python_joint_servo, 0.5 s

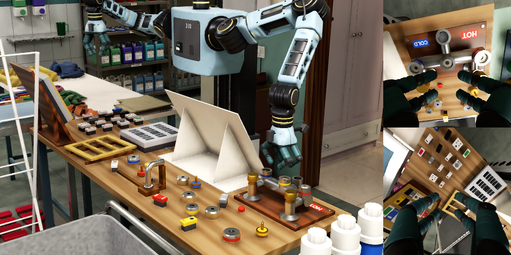R joints 142 100 -117 125 -82 114 74, 320 -400 355, 0 0 -100, -71 71 0, 27, tips 19 -22 131, 19 22 131, -19 22 131, -19 -22 131. L joints 50 132 -102 116 -81 41 64, 121 565 127, 0 0 -100, 7 100 0, 30, tips 19 23 109, 19 -23 109, -19 -23 109, -19 23 109. Torso joints 844. Base. Camera 1011 1592 684, -47 -83 -31, -87 50 -1
right.servo_j([2.481, 1.745, -2.048, 2.189, -1.430, 1.998, 1.295])
right.gripper.move(0.027)
right.move_thumb(0.019, -0.022, 0.131)
right.move_index(0.019, 0.022, 0.131)
right.move_middle(-0.019, 0.022, 0.131)
right.move_ring(-0.019, -0.022, 0.131)
left.servo_j([0.873, 2.297, -1.775, 2.027, -1.413, 0.723, 1.110])
left.gripper.move(0.030)
left.move_thumb(0.019, 0.023, 0.109)
left.move_index(0.019, -0.023, 0.109)
left.move_middle(-0.019, -0.023, 0.109)
left.move_ring(-0.019, 0.023, 0.109)
torso.move(0.844)
base.move(0.000, 0.000, 0.000)

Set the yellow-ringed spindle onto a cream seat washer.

left.servo_j([0.871, 2.321, -1.751, 2.038, -1.392, 0.747, 1.093])
left.gripper.move(0.032)
left.move_thumb(0.019, 0.026, 0.112)
left.move_index(0.019, -0.026, 0.113)
left.move_middle(-0.019, -0.025, 0.112)
left.move_ring(-0.019, 0.025, 0.112)
